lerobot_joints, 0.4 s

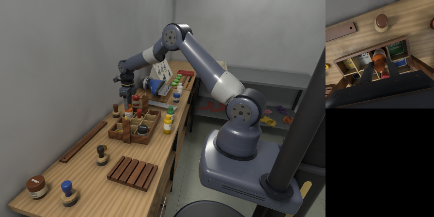R joints 16 61 54 0 65 -23, 634 -166 107, 0 0 -100, 11 -99 0, 39. Torso joints 544. Base. Camera 146 635 564, 29 -84 -45, -93 -35 5
{"j1.pos": 16.3, "j2.pos": 61.4, "j3.pos": 53.6, "j4.pos": 0.2, "j5.pos": 65.2, "j6.pos": -22.8, "grip.pos": 35, "t1.pos": 544.2, "forward.pos": 0.0, "left.pos": 0.0, "turn_left.pos": 0.0}

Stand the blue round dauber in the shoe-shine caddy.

{"j1.pos": 15.1, "j2.pos": 57.8, "j3.pos": 54.6, "j4.pos": 0.1, "j5.pos": 67.8, "j6.pos": -21.6, "grip.pos": 43, "t1.pos": 544.3, "forward.pos": -0.2, "left.pos": 0.0, "turn_left.pos": 0.0}
